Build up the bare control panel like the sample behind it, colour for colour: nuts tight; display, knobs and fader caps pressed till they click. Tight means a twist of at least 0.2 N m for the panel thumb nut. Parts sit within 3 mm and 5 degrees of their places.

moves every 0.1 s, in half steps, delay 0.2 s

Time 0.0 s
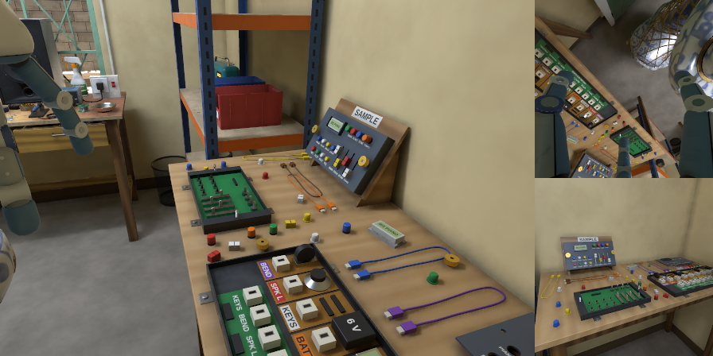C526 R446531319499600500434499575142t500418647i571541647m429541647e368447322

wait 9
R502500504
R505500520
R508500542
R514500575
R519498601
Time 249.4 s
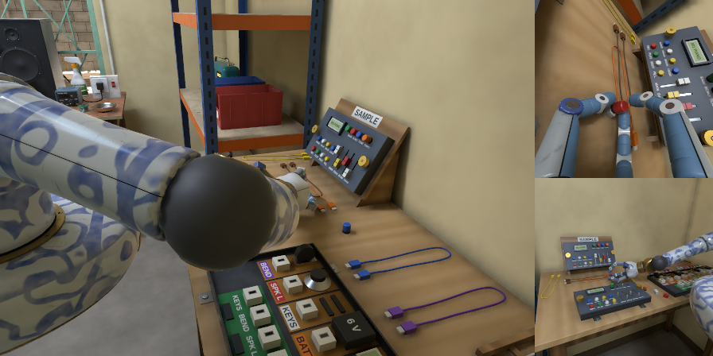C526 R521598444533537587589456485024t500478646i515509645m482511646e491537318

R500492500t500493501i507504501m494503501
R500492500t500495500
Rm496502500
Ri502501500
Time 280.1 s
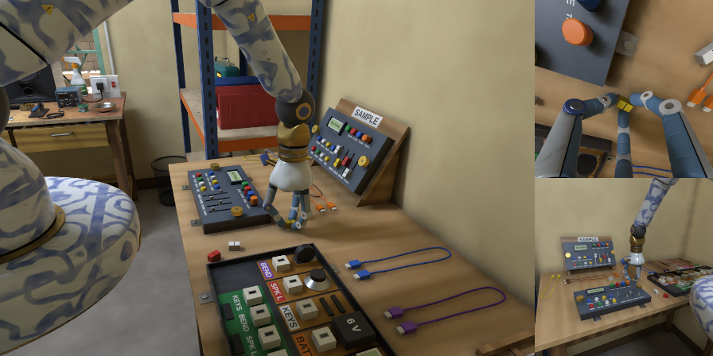C526 R513602414500600500599500515019t500482647i516509646m485509646e467475393

Rt500501500i499500500m501500500
Rt500503498i495497497m505497497
Rt500506497i491495495m509495495
Rt500508496i489494494m511494494
R500496500
R500480500e488490503
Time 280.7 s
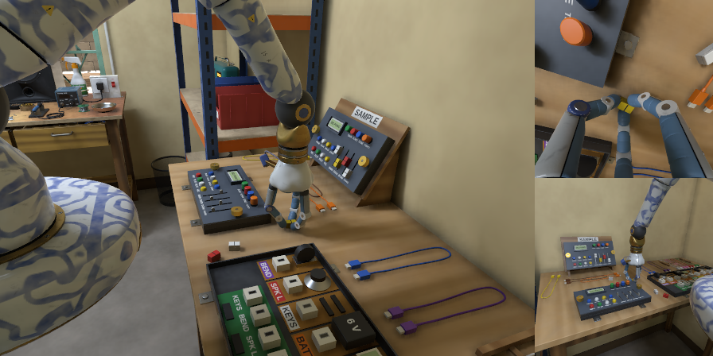C526 R513602414500600500599500515013t500486646i513507646m487507646e468476393

R496460502
R479440507500496500500
R456430513500492500500
R422452526498490501500
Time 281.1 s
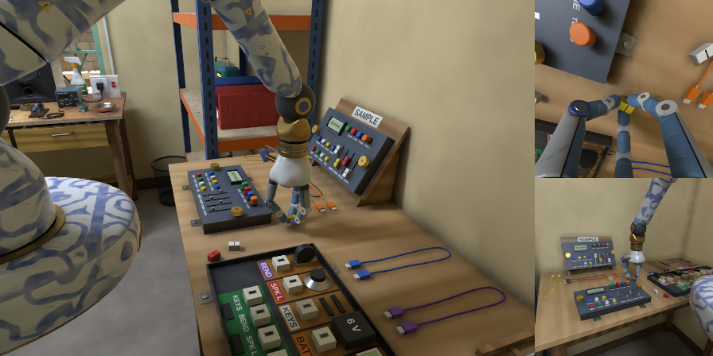C526 R513598415500600501599500515011t500487646i512507646m488507646e465473393

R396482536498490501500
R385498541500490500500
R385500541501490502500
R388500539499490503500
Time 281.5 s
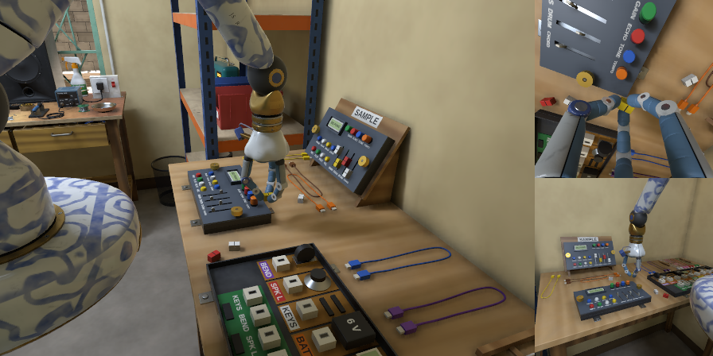C526 R497588420500600500598500522011t500487646i512507646m488507646e453463393

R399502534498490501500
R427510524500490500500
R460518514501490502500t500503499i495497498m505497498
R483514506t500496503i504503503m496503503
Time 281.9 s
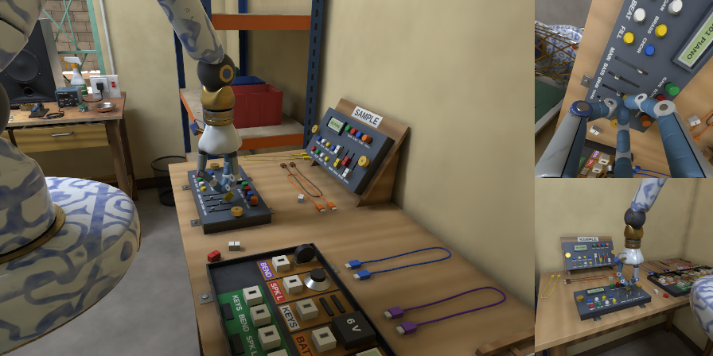C526 R473588428501600500596499529000t500492644i507504643m493504643e440458396

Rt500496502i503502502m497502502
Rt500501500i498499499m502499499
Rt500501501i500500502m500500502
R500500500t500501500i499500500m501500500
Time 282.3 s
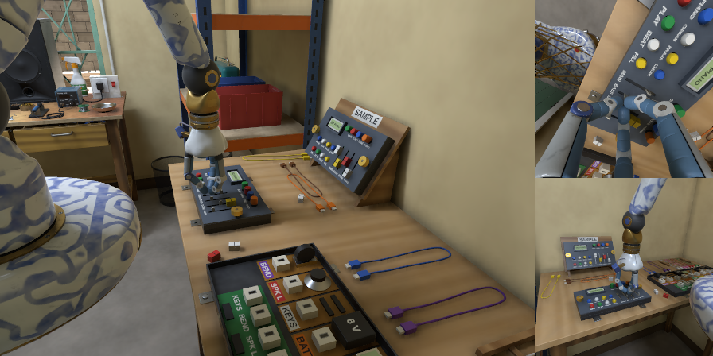C526 R468591430500600500594500533004t500489646i509505645m491505645e438459398

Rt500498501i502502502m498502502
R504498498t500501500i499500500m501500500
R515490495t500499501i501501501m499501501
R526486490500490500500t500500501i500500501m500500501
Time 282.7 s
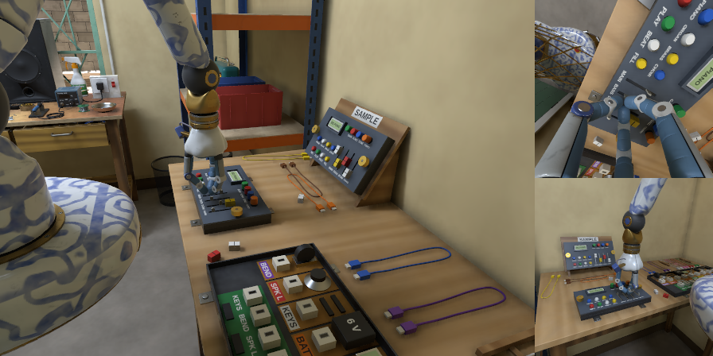C526 R468591430500600500594500533004t500489646i509505646m492505646e439459398

R532492488500460500500t500497501i503501501m497501501
R534496489499432498500t500494500i506503500m494503500
R534498489499418498500t500492500i507504500m493504500
R532500488500414500500
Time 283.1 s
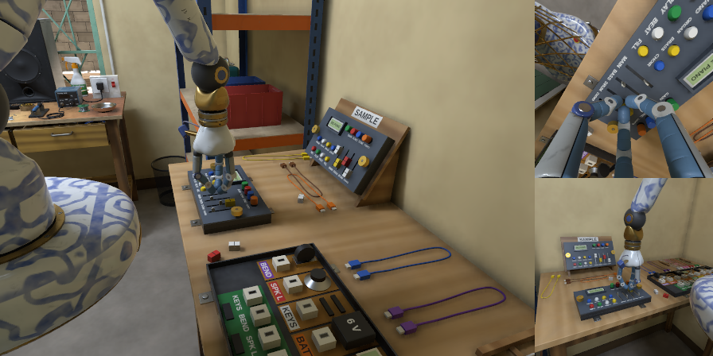C526 R473589428500600500586500552007t500488647i510506647m490506647e442458395

R530502489500414500500
R525500493500426500500
R512500497500458500500
hold
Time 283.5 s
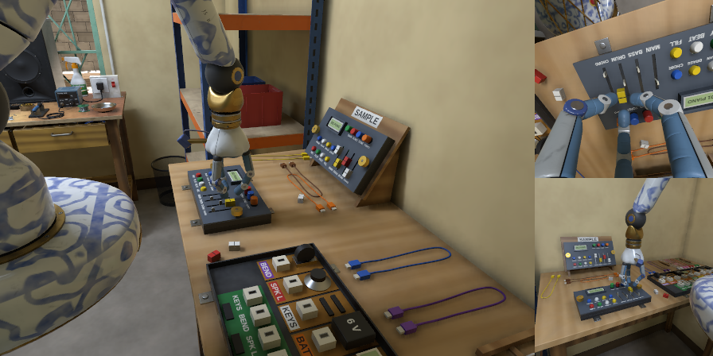C526 R480589426500600500538500593021t500481647i516509647m484509647e450459390

hold
hold
R499512498500500500500
R497526499
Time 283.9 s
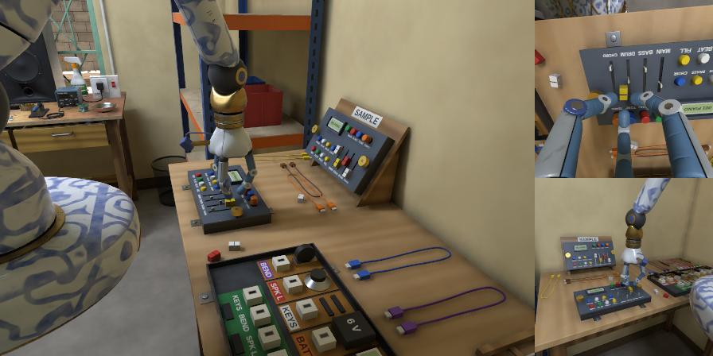C526 R481589425500600500527500596021t500481647i516509647m484509647e453460389

R496530502
R498528501
R500516500
R500506500
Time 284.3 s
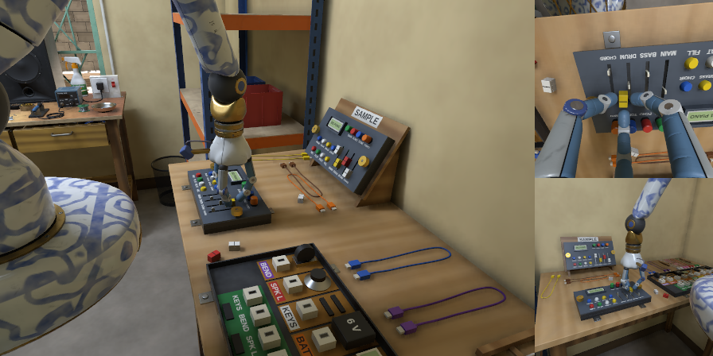C526 R480594426499600500527500596021t500481647i516509647m484509647e454462391

Rt500503500i497498500m503498500
Rt500506500i495497500m505497500
hold
Rt500501500i495497500m505497500
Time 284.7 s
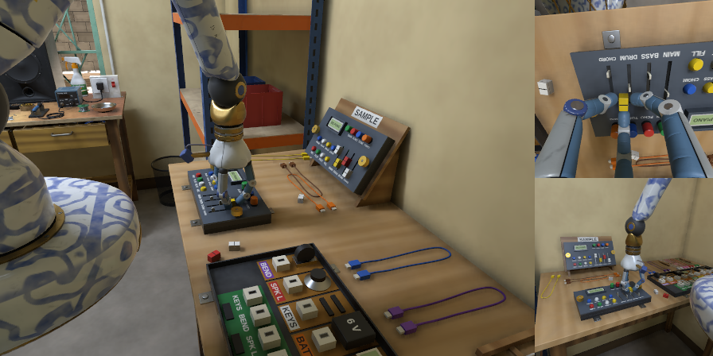C526 R480595425500600500527500596019t500482647i515509647m485509647e455463392

Rt500504498i496498498m504498498
Rt500507496i492496495m507496495
R501500502t500510495i491495494m508496494
R499484503t500511495i491494494m509495495
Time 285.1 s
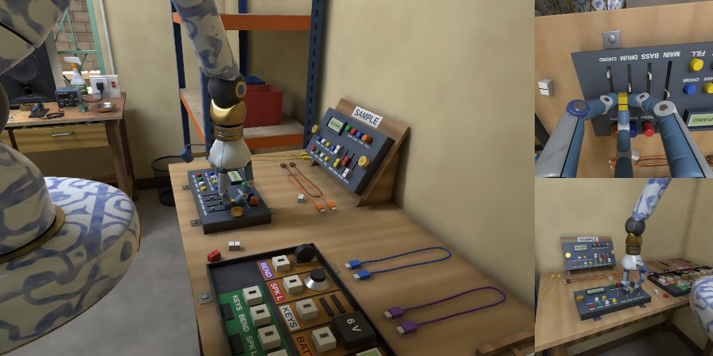C526 R480595425500600500527500596013t500483647i512507647m489506647e455463392

R493466503i491493494
R467464515500496500500t500507498i494494497m506497498
R443474525500492500500
R450494525500490500500
